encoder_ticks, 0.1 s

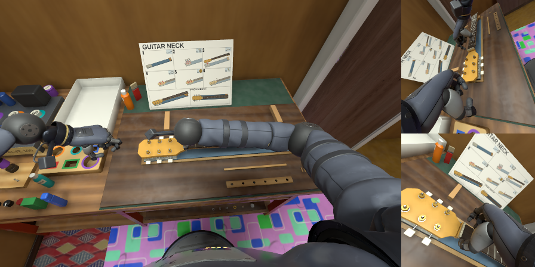R joints 55 21 -80 109 21 -93 84, 492 -12 944, 0 1 -100, 100 -8 0, 33, tips 15 14 125, 15 80 126, 6 44 71, -10 41 63, -21 39 57. L joints 72 72 -90 111 100 -44 -37, 454 252 980, 0 0 -100, -41 91 1, 11, tips 18 -29 107, 18 -67 108, 6 -43 74, -10 -41 66, -21 -40 59. Torso joints 789. Base. Head -9 54. Camera 122 -11 1492, 58 -9 -81, -16 -99 0
2672,2287,1142,3284,2285,986,3000,33,15,14,125,15,80,126,6,44,71,-10,41,63,-21,39,57,2872,2867,1019,3312,3188,1544,1632,11,18,-29,107,18,-67,108,6,-43,74,-10,-41,66,-21,-40,59,789,0,0,2048,1946,2663

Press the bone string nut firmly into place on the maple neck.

2683,2330,1166,3344,2310,961,2989,39,15,10,125,15,84,126,6,44,74,-10,41,65,-21,39,59,2854,2763,1052,3197,3313,1428,1359,13,17,-25,106,18,-63,107,6,-43,73,-10,-41,65,-21,-40,58,789,0,0,2048,1946,2663
